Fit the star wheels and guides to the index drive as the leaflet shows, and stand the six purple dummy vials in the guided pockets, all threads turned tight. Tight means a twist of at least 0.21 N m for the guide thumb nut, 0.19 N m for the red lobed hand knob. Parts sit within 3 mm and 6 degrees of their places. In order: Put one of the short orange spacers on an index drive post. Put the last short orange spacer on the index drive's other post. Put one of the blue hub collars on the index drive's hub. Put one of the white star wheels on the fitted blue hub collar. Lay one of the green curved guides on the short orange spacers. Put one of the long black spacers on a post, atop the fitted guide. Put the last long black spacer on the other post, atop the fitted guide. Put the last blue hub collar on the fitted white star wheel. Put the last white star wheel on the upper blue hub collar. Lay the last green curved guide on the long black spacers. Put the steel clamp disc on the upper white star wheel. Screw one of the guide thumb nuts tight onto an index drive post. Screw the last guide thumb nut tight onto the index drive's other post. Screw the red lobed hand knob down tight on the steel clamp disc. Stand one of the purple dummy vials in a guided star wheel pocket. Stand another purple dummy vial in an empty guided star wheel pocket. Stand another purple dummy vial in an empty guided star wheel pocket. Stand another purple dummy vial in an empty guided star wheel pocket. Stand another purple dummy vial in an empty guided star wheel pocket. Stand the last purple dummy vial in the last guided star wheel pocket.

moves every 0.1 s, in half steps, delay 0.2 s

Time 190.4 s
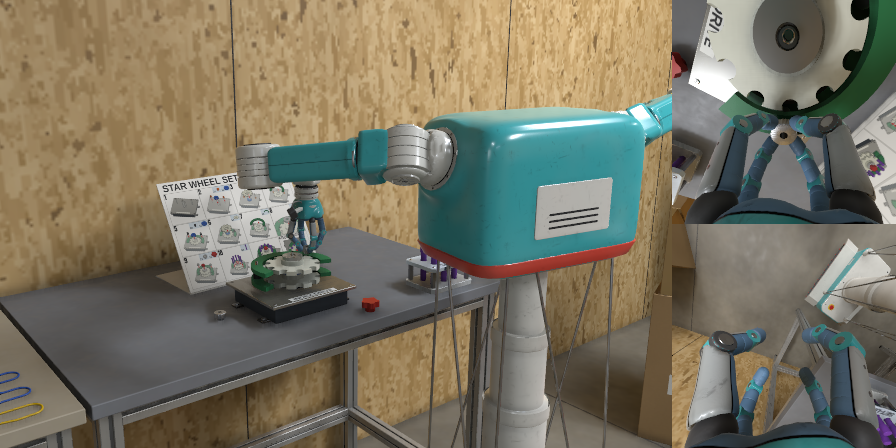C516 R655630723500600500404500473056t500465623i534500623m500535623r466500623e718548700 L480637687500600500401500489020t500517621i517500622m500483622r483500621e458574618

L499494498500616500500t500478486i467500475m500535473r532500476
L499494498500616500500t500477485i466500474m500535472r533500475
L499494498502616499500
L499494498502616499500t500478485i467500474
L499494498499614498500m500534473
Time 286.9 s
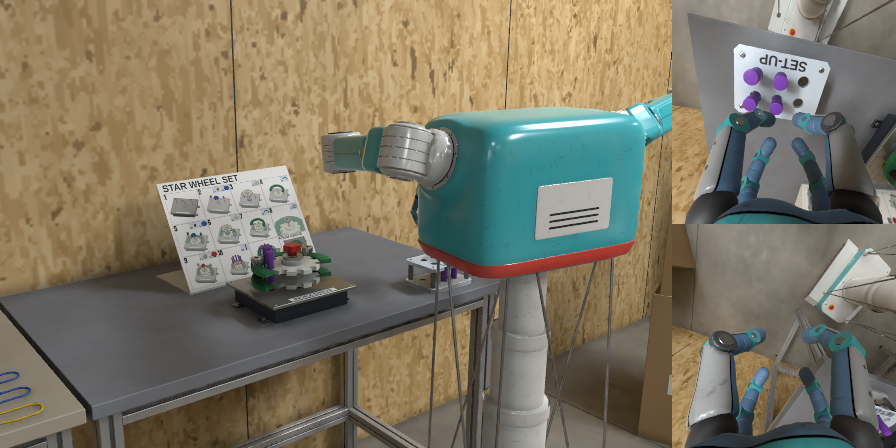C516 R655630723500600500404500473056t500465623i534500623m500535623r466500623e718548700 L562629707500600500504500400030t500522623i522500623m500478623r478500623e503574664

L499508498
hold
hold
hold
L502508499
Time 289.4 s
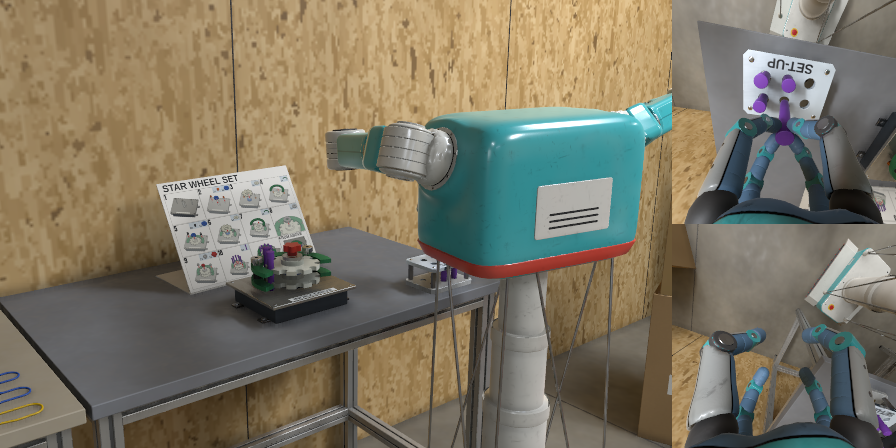C516 R655630723500600500404500473056t500465623i534500623m500535623r466500623e718548700 L562621707500600500504500400014t500514622i513500622m500487622r486500622e504569665

L418464474500456500500
L405484470500448500500
L402492468500444500500e422506449
L402494468498444501500e424508442
L402494468498446501500e429504438
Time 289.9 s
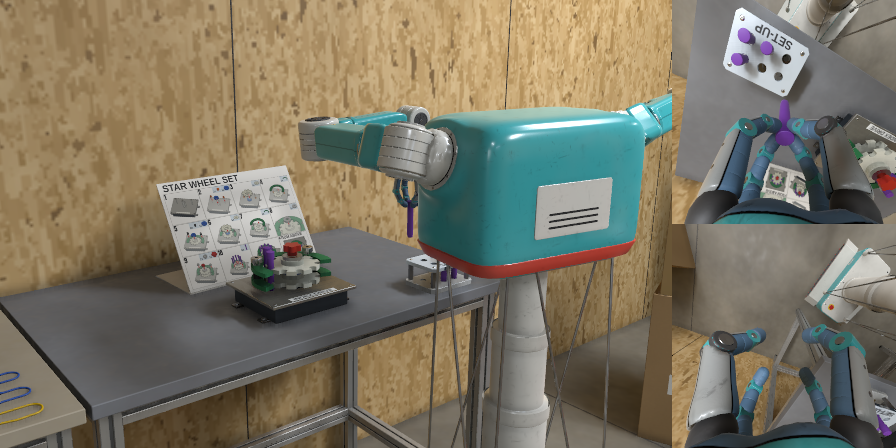C516 R655630723500600500404500473056t500465623i534500623m500535623r466500623e718548700 L540612701500600500544500410013t500514622i512500622m500487622r486500622e485566654

L402494468501446502500
L402494468499444502500
L402494468498444501500
L403494470500446500500
L400494469500446500500
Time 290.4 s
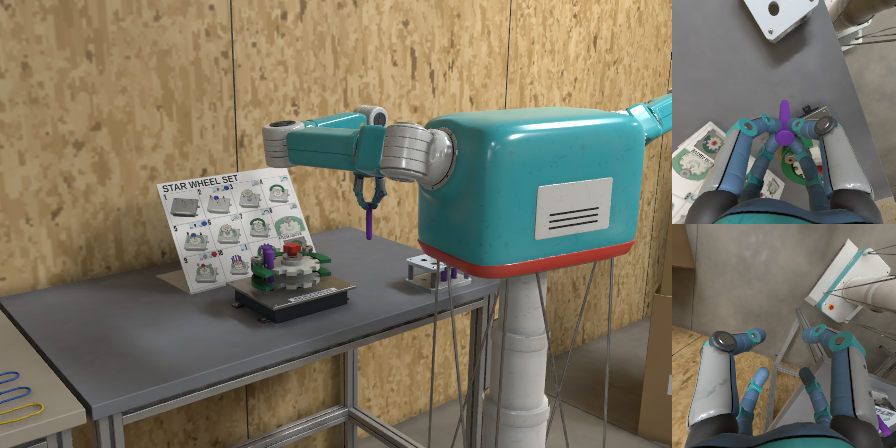C516 R655630723500600500404500473056t500465623i534500623m500535623r466500623e718548700 L514611692500600500583500445013t500514622i512500622m500487622r486500622e468565637

L400494469499444502500
L402492468499444502500
L402494468500446500500
L402494468500446500500
L402494468501446502500
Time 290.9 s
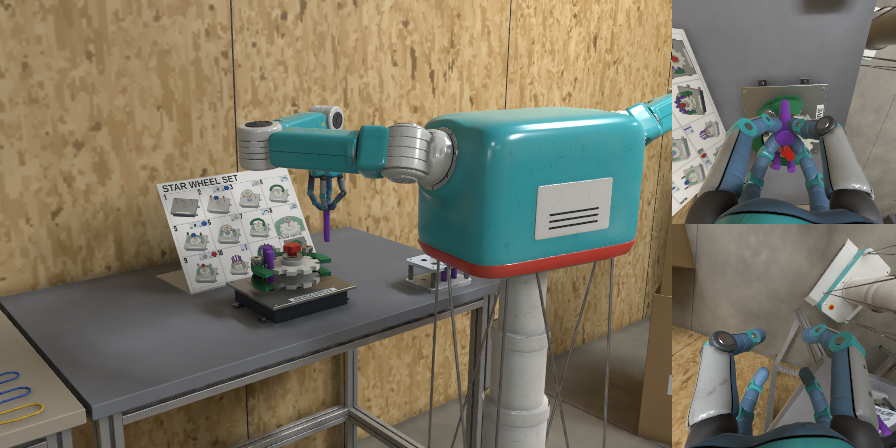C516 R655630723500600500404500473056t500465623i534500623m500535623r466500623e718548700 L484610683500600500600500499013t500514622i512500622m500487622r486500622e458563618

L403494470501446502500
L407498471501448502500
L420504474498454501500
L450512483498472501500
L481520493500490500500
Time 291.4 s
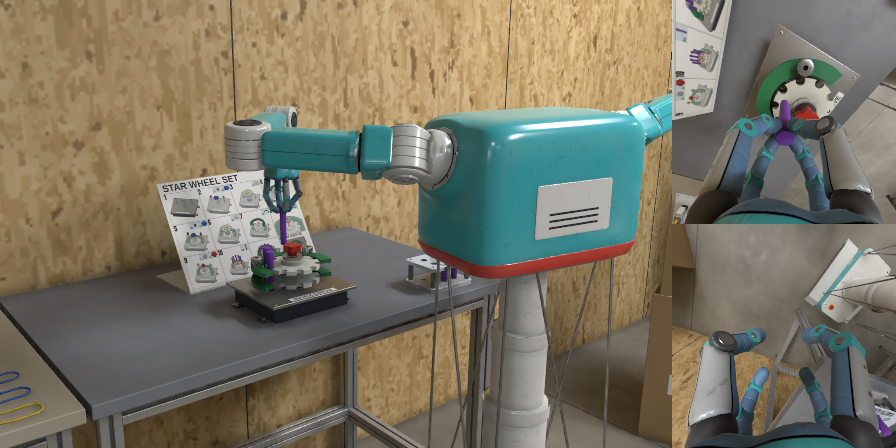C516 R655630722500600500404500473056t500465623i534500623m500535623r466500623e718548700 L461610677500600500591500541013t500514622i512500622m500487622r486500622e454561605

L498516499501498502500
L500508500
hold
hold
Li473500481
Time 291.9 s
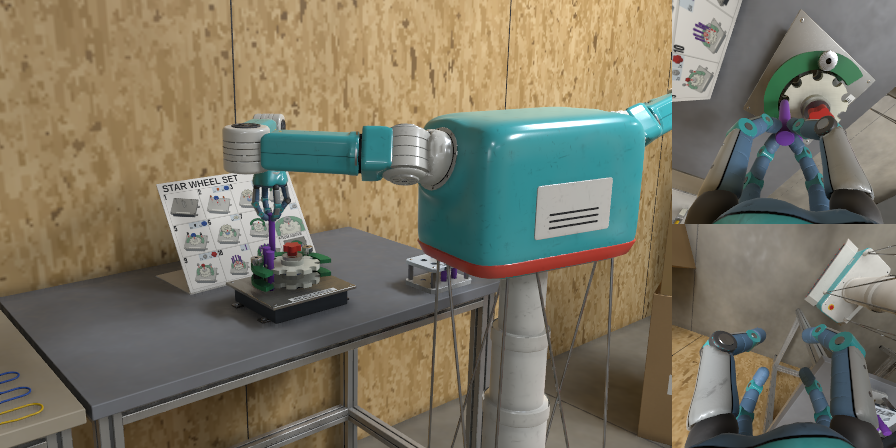C516 R655630722500600500404500473056t500465623i534500623m500535623r466500623e718548700 L458614676500600500589501546013t500514622i512500622m500487622r486500622e454562604

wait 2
L501510496502500499500
L501524496504500499500
L501534496
L501538498
L501548498
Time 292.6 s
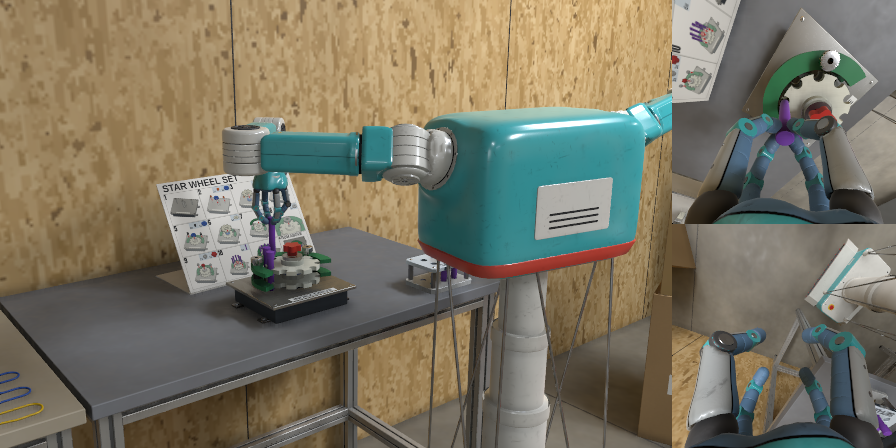C516 R655630722500600500404500473056t500465623i534500623m500535623r466500623e718548700 L458618676500600501589500546013t500514622i512500622m500487622r486500622e454564602

L501554498
L501546498
L500530500t500485492i479500487m500523486r522500486
L500514500t500495497i492500496m500508496r508500496
L501504498t500501500i501500500m500499500r499500500
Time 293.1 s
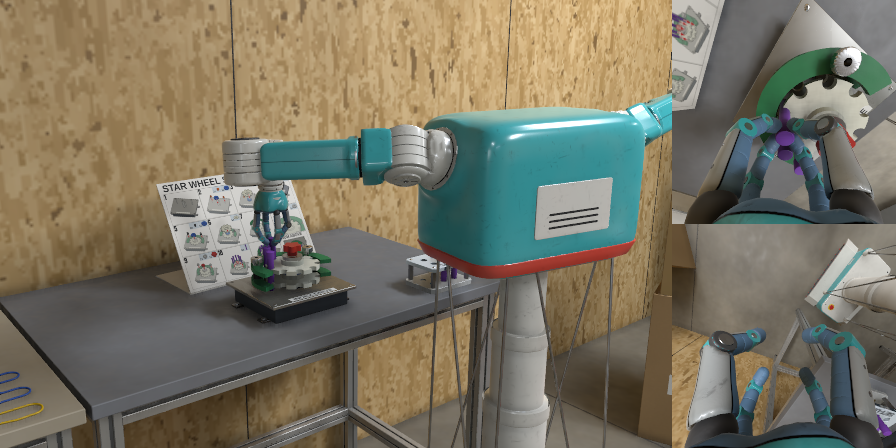C516 R655630722500600500404500473056t500465623i534500623m500535623r466500623e718548700 L458631675500600501589499546013t500514622i512500622m500487622r486500622e454570603

L501500498t500502500i502500500m500498500r498500500
Lt500503500i502500500m500498500r498500500
Lt500502500
hold
L499494498t500499500
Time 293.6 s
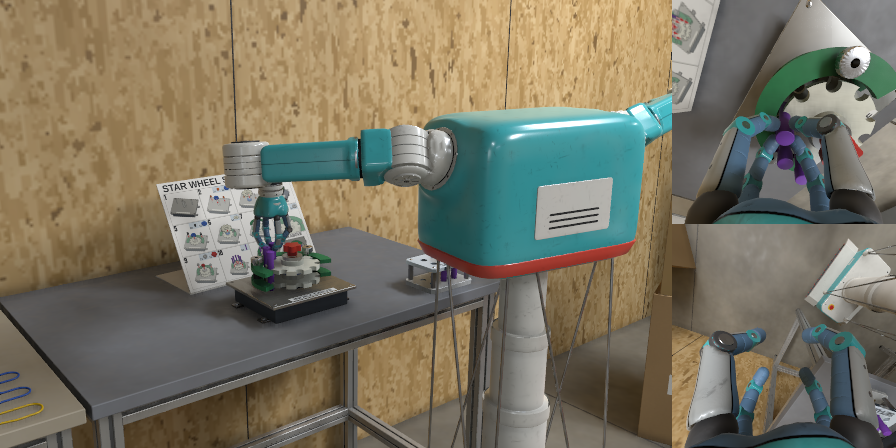C516 R655630723500600500404500473056t500465623i534500623m500535623r466500623e718548700 L459632675500600501589499546020t500518622i515500622m500484623r483500622e454570603

L499478498t500499500i502500500m500498500
L506462500t500501500i503500500m500497500r499500500
L531454506500502500500t500502501i504500501r498500501
L559456513500506500500t500503501m500497500
L586474518500510500500r498500501
L599492521500512500500t500503500i503500500m500497500r497500500
